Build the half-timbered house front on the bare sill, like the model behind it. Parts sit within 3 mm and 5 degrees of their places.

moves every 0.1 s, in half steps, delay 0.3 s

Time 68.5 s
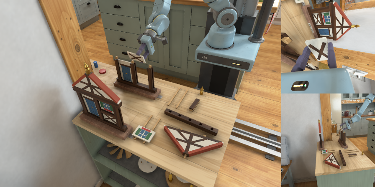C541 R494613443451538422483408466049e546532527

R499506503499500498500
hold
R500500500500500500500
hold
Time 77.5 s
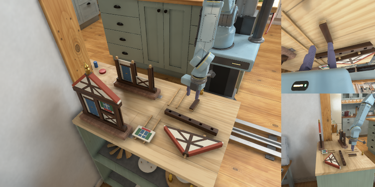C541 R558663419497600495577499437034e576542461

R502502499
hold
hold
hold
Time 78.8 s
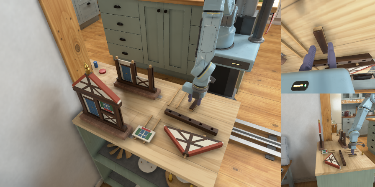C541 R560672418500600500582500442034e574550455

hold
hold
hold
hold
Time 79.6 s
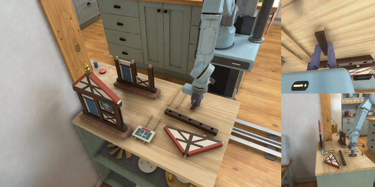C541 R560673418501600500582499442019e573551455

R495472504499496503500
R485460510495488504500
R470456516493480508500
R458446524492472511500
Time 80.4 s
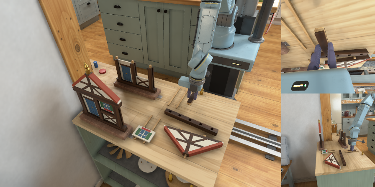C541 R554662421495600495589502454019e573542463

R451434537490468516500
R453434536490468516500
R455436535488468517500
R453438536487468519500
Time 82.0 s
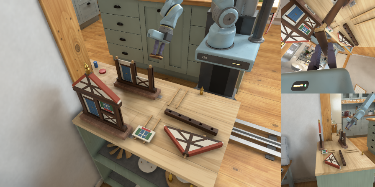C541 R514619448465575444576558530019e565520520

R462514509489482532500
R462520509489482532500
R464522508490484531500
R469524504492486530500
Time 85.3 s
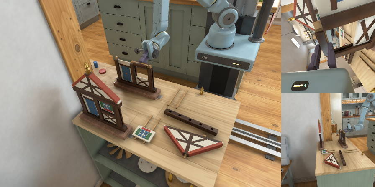C541 R495633452451523416511597520019e533545522

hold
hold
hold
R501514502
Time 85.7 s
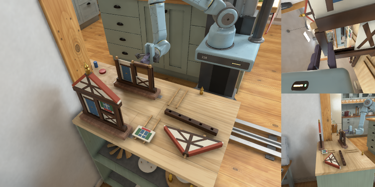C541 R495634452450501413501600501019e524558527

R501528502498500501500e482534509
R500546500
R500558500
R502558499
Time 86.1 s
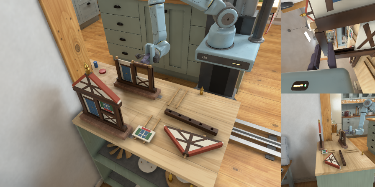C541 R495635453450501413500600501019e523559527

R500550500
R500538500
R502524499
R500510500
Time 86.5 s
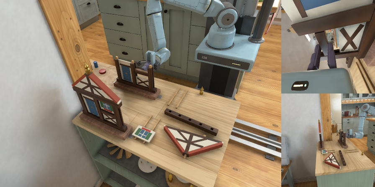C541 R495647453450500413500600500019e517571528

hold
hold
R501502502502500499510
R500502500502500499506
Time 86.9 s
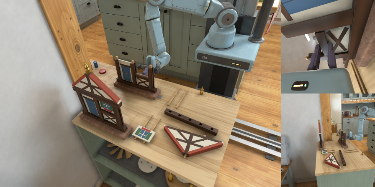C541 R495652452450499413500600500019e515577527

R500500500
hold
hold
R501500502
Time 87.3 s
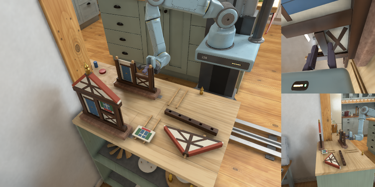C541 R496653452450500413500600500029e515577527

R503500505
R506500513
R510500517
R512500521
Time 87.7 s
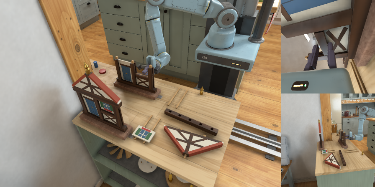C541 R496652453450500413500600500025e515577527

R514496524500500500540
R515484526510500498540
R515472522520498495540
R511458510529494495540
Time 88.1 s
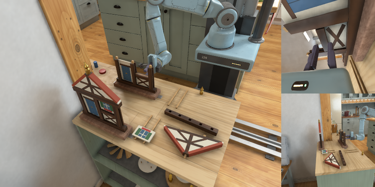C541 R498652457450500413500600500025e515577530

R503452501535494494500
R497450493538494495500
R495452489539494497500
R491456486538494500500
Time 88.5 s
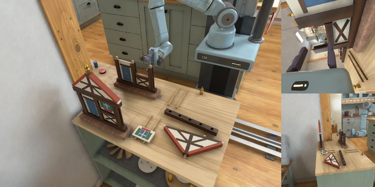C541 R500646461453516413503599517066e522562528

R490458485537494502500
R487462482537494504500
R484466481538494506500
R483470479538496506500
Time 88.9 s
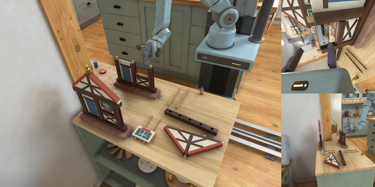C541 R499635458457541420503590544072e539540518

R483472477538496506500
R483478473537498509500
R479484470536500511500
R480490463536500511500
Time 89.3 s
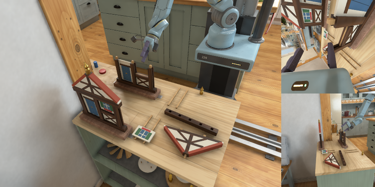C541 R496628454458560432497574567072e553529510

R479496457536502511500
R479506446536508510500
R482516435533512509500
R487528422528516502500
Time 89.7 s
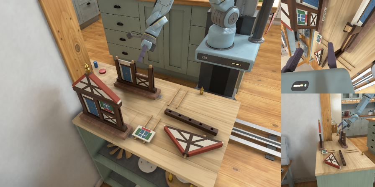C541 R491625446452573451491552585072e560526502

R493542410522520496500e501556404
R500552407516524488500
R511556406511526481500
R514556413506526475500
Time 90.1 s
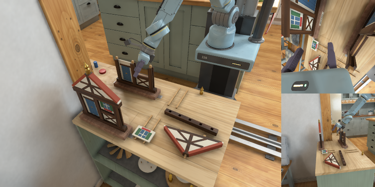C541 R488629431446580473498531595072e564532483

R519556418501524471500
R520552426499524470500
R522550430498522468500
R524552433498518468500
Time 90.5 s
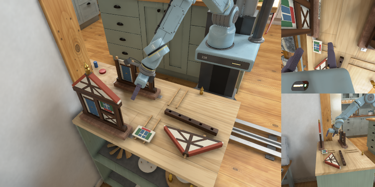C541 R490641411456589489520522595072e559548468

R524554438497518466500
R523556447498516468500
R519560456500514471500
R514554469501508479500
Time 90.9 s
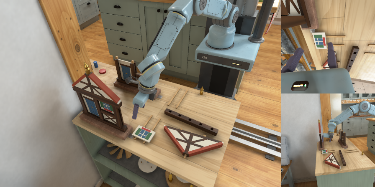C541 R495653396478597494540515591072e551566460

R507542483501504488500
R504522494500502496500
R501512497
hold
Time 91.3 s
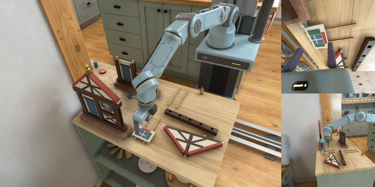C541 R499665387496600495549506587072e546588454

R500502500500500500500
hold
hold
R498510501
R497520499
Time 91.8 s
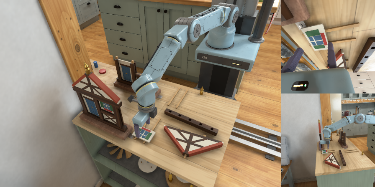C541 R499667387498600495550505586072e546592453

R497530499
R499532498
R499528498
R500522500
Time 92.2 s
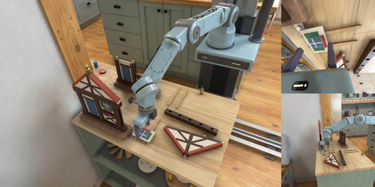C541 R499670387498600495550505586072e546594452

R500510500
hold
hold
R500500500500500500460
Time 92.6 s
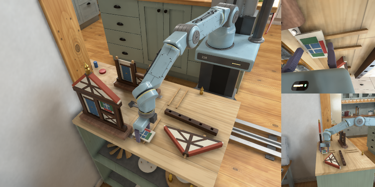C541 R499675387498600495550505586072e546599452

R500500500500500500460
R500500500500500500460
R500500500500500500460
R500500500500500500490
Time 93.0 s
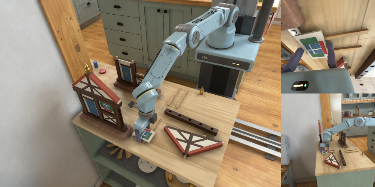C541 R499675387498600495550505586067e546599452

R500500500500500500490
R500500500500500500490
hold
hold
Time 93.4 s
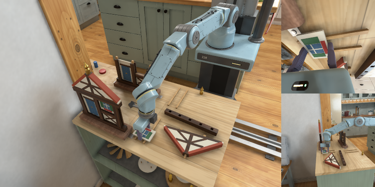C541 R499675387498600495550505586058e546599452

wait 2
R500484500
R500466500497502499500
R504446503493504499500
R509434505486508498500
R514424507476514496500
R516426510471518496500
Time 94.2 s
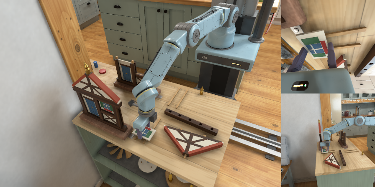C541 R499672387498600495550506586058e545596452

R515430513470520497500
R515434513470522497500
R511438515471522499500
R508440516471522500500
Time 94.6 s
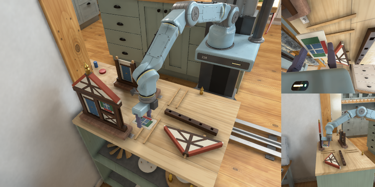C541 R501657388498598479559518579058e544575461

R503440521472522502500
R499438527472522507500
R496438533475522512500
R492440539476520516500
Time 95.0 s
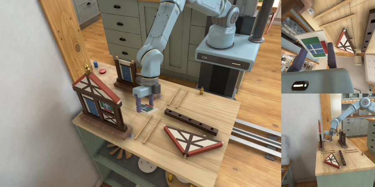C541 R504643391494591458571534562058e544557473

R485442547479518521500
R478444557482514528500
R475454565487508533500
R474464572490502534500
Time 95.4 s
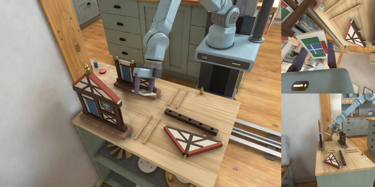C541 R503630398479580444576550542058e549543485

R474474575492496535500
R477484577492490535500
R482494579494486534500e476496571
R484502583493484532500
